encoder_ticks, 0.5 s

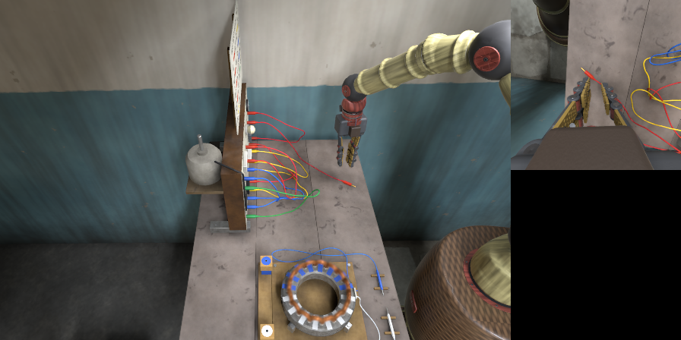R joints 50 16 34 84 4 53 -159, 399 -421 116, -3 13 -99, 96 27 0, 23. Torso joints 229. Base. Camera 596 461 984, 10 -68 -73, -99 -11 -3
2622,2231,2430,3002,2095,2653,244,23,229,0,0,2048

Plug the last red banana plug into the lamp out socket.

2646,2215,2442,3028,2152,2605,538,23,229,0,0,2048
